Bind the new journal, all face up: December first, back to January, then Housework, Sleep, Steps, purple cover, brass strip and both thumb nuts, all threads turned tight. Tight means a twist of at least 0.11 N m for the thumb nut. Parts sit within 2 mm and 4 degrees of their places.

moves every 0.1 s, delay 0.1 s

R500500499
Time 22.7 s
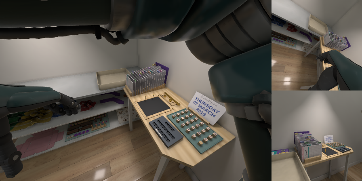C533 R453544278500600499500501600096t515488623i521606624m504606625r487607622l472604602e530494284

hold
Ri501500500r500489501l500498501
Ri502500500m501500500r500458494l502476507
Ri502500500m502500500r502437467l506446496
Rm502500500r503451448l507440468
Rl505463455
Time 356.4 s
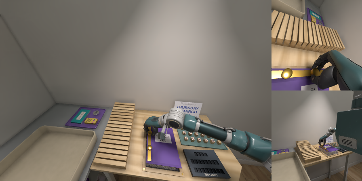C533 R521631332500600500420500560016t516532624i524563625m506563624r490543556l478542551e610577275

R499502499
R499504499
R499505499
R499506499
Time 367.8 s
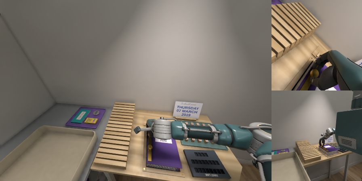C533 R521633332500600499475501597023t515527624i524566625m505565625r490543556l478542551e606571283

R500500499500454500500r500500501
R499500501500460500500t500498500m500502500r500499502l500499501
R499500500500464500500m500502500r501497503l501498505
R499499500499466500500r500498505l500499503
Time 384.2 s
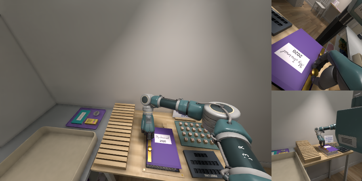C533 R520635332501600500464500407016t514531624i524562625m506562624r490541558l479540553e580567305

R501499499501563500500e545501471
R501500499501562500500t505523492r500501498l500501498
R501500499501562500500e542494465
R501499499501560501500
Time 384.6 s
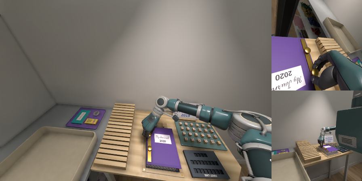C533 R520635332501600499409501459016t514531624i524562625m506562625r490541556l478541551e598567292

R500499499501555501500m499489495r499502499e529483471
R500499499501546501500
R500499499501537500500
R500499499500533500500
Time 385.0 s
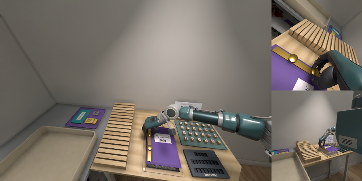C533 R521634332501600499405501531016t516532624i524563625m506562624r490543556l478542551e607559283

R499499499500532500500e507495492
R499499499500533500500i497487496
R499499499501533500500
R499499499501533500500
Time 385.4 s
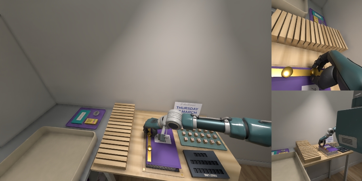C533 R521635332500600499425501566016t517532624i524563625m506561624r490543556l478542551e609560281

R499499499500539500500e500554492
R499499499500549499500e492562500
R501499499500561500500t501513496i499494498m500495498
R500499500501564500500t500501500i500499500m500499500
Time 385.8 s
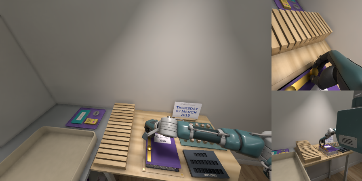C533 R521635332500600499483501599016t517531624i524563626m505561624r490543556l478542551e604579282

R499498500501539499500t500499500i500501500m500501500
R499498500500492499500i500502500m500502500
R500498499499457499500t501500499i500503500m500503500e529479476
R501498498500447500500t501500499i500504500m500503500
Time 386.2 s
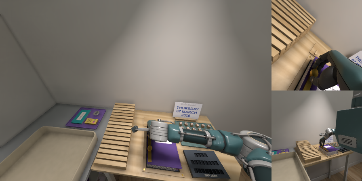C533 R521635332500600499488501599021t517528625i524565626m505563625r490543556l478542551e604580283

R499499499500449500500t499496499i500504500m500505500r500499502l500499501e522473480
R498500499500454500500t498496500i500503500r500498506l501498505
R498499500500459501500m501503501r500499504l500499504
R498499500500461501500r501497504l501498504
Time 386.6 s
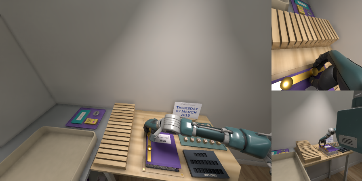C533 R521635332501600499429502570029t516524624i524569626m506568625r490541560l478540555e610571278

R499499500500462501500r500498504l501499504
R499499500500463501500m500501500l501500504
R498499499500463501500r500500502
R498499499500460500500r500500502e487501517
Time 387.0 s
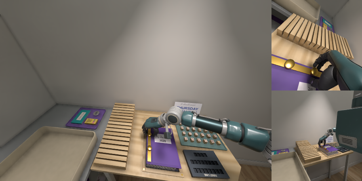C533 R521635332500600500403501523031t515524624i524570626m506569625r490539564l479539559e608570280

R498499499499454500500r500501502l500500501
R498499499499448500500
R498500498500443500500
R498500498500440500500e460504535
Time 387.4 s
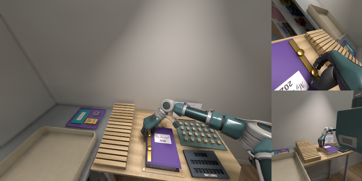C533 R520635332500600500412500452031t515524624i524570626m506570625r490540566l479539560e597573292

R498499498500439500500
R499499499500438499500t500502500i500496500m500497500e454498532
R499500499500438499500t500508500i500494500m500495500
R499501499500438499500t500504500i500494500m500495500e459491523
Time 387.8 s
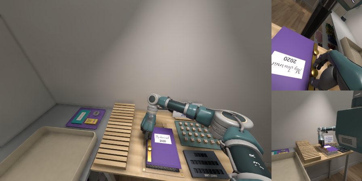C533 R520635332499600500482499402025t515527624i524566626m506567625r490540566l479539560e580573304

R499501499500438499500t500504500i500494500m500495500e463476520
R500499499500446498500t500501500i500499500m500499500e469469516
R500499499501485498500t500509498i499495498m500497498r500500499l500500499
R501499499501528499500t501518494i498490496m500493496r500500497l501500497e512500495
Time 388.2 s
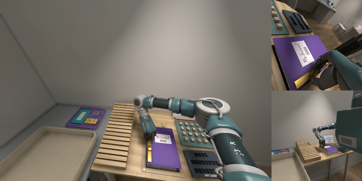C533 R521634332500600499543499410020t516529624i524564626m506563625r490540566l478539560e570563310

R502500500500551500500t502523492i498487496m499491496
R501500499500555500500r500500497l501501497e530506486
R500499499501556500500t506522492i498488496m500491496r500500497
R500499499501556500500m500491497r500500497l500500498
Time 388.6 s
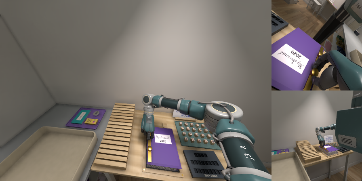C533 R520635332500600500460500408016t513531624i524562625m506561624r490540562l479540556e581566304

R500499499501556500500r500500497l500500498
R500499499501556500500
R501499499501556500500t506522492i498488496r500501497l500501498e539495468
R501499499501555501500
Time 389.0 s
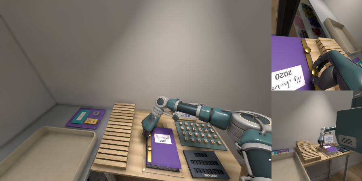C533 R520635332501600499410500456016t513531624i524562625m506561624r490540559l479540554e597567292

R500499499501551501500
R500499499501546500500t507522492r500501498l500501498
R500499499501542500500e516484482
R500499499501537500500
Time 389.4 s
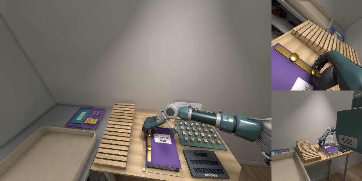C533 R521635332501600499402501522015t511532623i525562625m506562625r490541556l478542551e607562283

R499499499501534500500t510520493i497487495m500490495r499502499
R499499498501533500500
R499499498501535500500t513519494m500491496
R499499499500538500500
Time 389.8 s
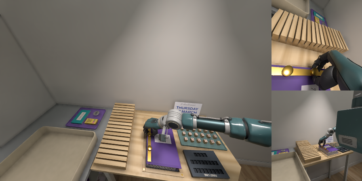C533 R521635332501600499424501565015t513532623i525561625m506563625r490543556l478542551e609561280

R499498501501536500500t510521493m500489495e501549492
R500498501501523500500
Rt500520492i498491497m500486494
hold
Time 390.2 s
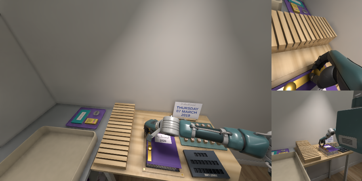C533 R520635332500600499450501586011t521534623i524558624m506564625r490543556l478542551e609573279

Rt499519493m499484494
R500500499500500500500t498518493i497492497
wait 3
Rt498515495i499494498m500488495
Rt499506498i500498499m500495498
Rt500499500i500501500m500501500
Rt500499500
Rt500498500i499502500m500501500
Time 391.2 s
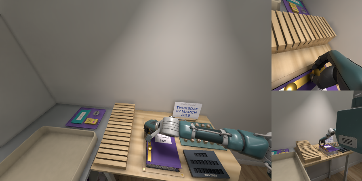C533 R520635332500600499450500586015t520533624i524559625m505566625r490543556l478542551e609574279

Rt500498500i499502500m500501500
Rt499494500i500506500m500504500r500499501l500500501
Rt498494500i500507500m501506500r500498504l500498504
Rt497495500i500507500m501506500l500499503
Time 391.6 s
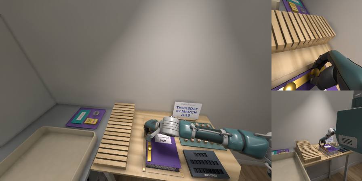C533 R520635332500600499450501587025t519527624i524566625m505569625r490542557l478541552e608573279

Rt497497500i500504500m501505500r500499506l501498505
R498499499500498500500i500501500m501503500l500500503
R499499500500487500500r500500502l500500503
R501498501500473499500m500499500r500500502l501500502e506484496
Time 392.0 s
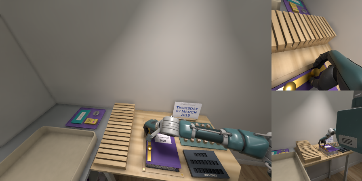C533 R520635332500600499444501583032t516525624i524570625m507574625r490541563l478540557e609573278

R502497501500465500500m500496500r500500502
R500497501500463501500t499500500r500500502
R499499500500464500500r500500502l500500501
R498499500500463500500
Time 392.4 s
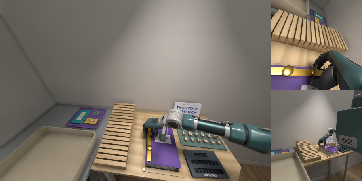C533 R521635333501600499410501544030t515525624i524570625m507570625r490541565l479540559e609567279

R498499499500461500500l500499501
R499500498500458500500
R499502498500455500500
R498503498499458501500t500502500i500498500m500497500
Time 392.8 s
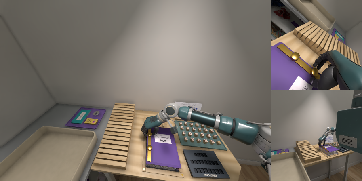C533 R521635333501600500401501486030t515525624i524570625m507570625r490541566l478539560e603571286

R498501498500475501500t500508500i500492500m500491500
Rt500510500i500490500m500489500
R500499499500499499500t500502500i500497500m499500500
Rt501508498i499499499m499498498r500500499l501501499
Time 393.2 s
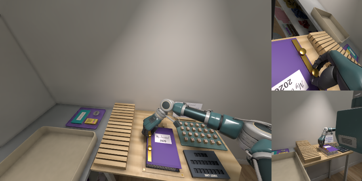C533 R521635332500600499407500464020t515529624i524563625m506564626r490541566l478539560e600572289

Rt502520493i498495497m499491495r500500497l501500497
Rt503528488i498489495m499486493l501500497
Rt503526489r500500497l501500497
Rt503527489i498487496m500484494r500500497l501500497
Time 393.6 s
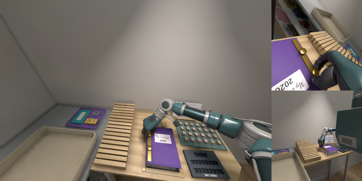C533 R521635332500600499407500464015t515533623i523563624m505563624r490541563l479539557e599572289

hold
R499499499501504500500r500500497l500500498
R499499499501514500500l500500498
R499499499501523500500
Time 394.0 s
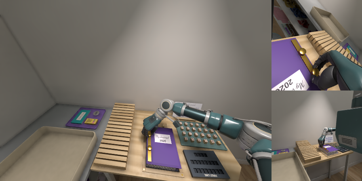C533 R521635332500600499403500476015t514532624i523561624m506563625r490540559l479539553e601572288

R499499499500528500500t504528488m499485493r500501498l500501498
R499499500500529500500
R499499501500529499500e512492487
R499499501501526499500t510527488m500484492r500501498l500501499
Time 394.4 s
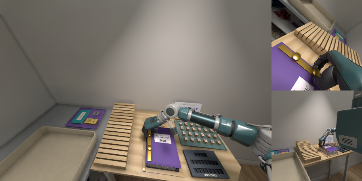C533 R520636332500600499401500512014t508533623i524560624m506563625r490541558l479540552e606571282

R500499502501516500500
R500498502t515527489i498491497m499483492r500501499l500501499
hold
Rt514527489i498488496m499485493r499501500l500501500
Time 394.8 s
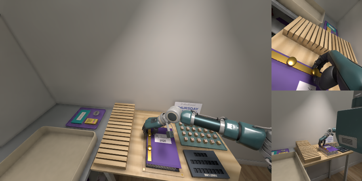C533 R521635332499600499403500526014t510533623i524562625m506562624r490542556l478542551e608570280

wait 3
Rt514528488i497487495
R499498498
hold
hold
Rt510519494i498491497m499490496
Rt503505499i500498499m500498499
R499497498t500499500i500501500m500501500
Rt500499500i500501500m500501500
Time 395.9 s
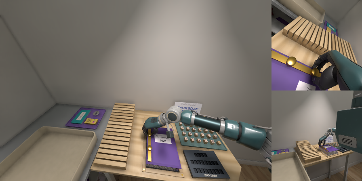C533 R521635332500600499403500526017t510531623i524563625m507564625r490543556l478542551e608569280

Rt501499500i500502500m500501500
Rt501498500i500502500m500502500
Rt502493500i500507500m500507499r500499502l500499501
Rt504486500i500512500m500514499r500499504l501498505
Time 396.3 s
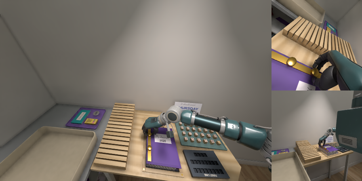C533 R520635332500600499403500526025t510527623i524567625m507567625r490542557l478542551e608569280

Rt504486500i500513500m500513500l500499503
Rt503491501i499508501m500507501r500499506l501499505
Rl501499504
Rr500499504
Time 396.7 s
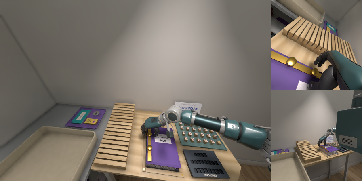C533 R521635332500600499403500526051t514514624i524579626m507579625r490541563l478540557e608569280

Rr500500502l500500502
Rr500500502
R499496499l500500501
R499487499
R503478499
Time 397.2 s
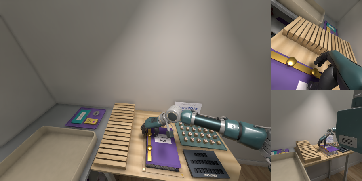C533 R520633332500600499403500526051t515514625i523579626m507579625r490541566l478539559e608568280

R515472498e509488488
R527471497e514487480
R536473497e517488474
R541477497
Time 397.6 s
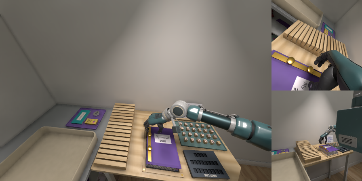C533 R529623332500600500403500526051t515514625i523579626m507579625r490541566l478539559e614564272

R543477498
R542478497
R538479497
R534482497
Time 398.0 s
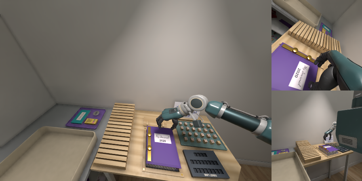C533 R547613331500600500403500526051t515514625i523579626m507579625r490541566l478539559e619561261

R528486497
R520491498
R510495499
R502498499
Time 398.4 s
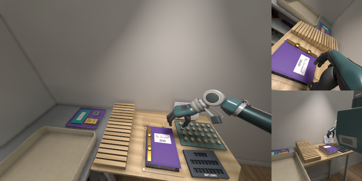C533 R558608331500600500403500526051t515514625i523579626m507579625r490541566l478539559e620561256

hold
hold
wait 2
R498501500
hold
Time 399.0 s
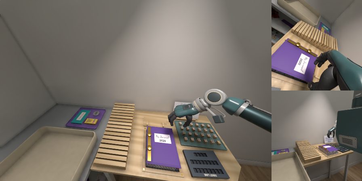C533 R558608331500600499403500526051t515514625i523579626m507579625r490541566l478539559e620561256

hold
hold
hold
hold
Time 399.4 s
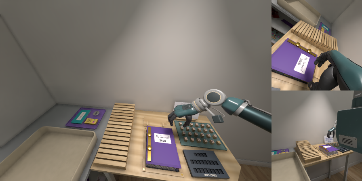C533 R558608331500600499403500526051t515514625i523579626m507579625r490541566l478539559e620561256

hold
hold
hold
hold
